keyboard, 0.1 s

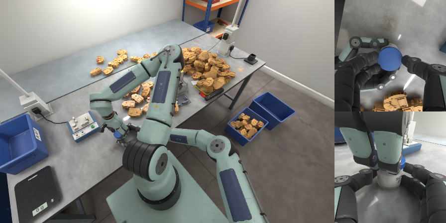R -283 799 406, -98 21 6, 7 0 100, 49, tips 0 -38 177, 15 34 177, -15 33 177. L -292 753 406, -1 100 1, -93 -1 38, 48, tips 0 36 176, 15 -35 178, -15 -34 177. Camera 827, 0 80 60, 100 0 0

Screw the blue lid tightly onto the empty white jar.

R> x12 thumb 0 -7 1 index 0 5 1 middle 0 5 1 L> x1 thumb 0 6 1 index 0 -5 1 middle 0 -5 1
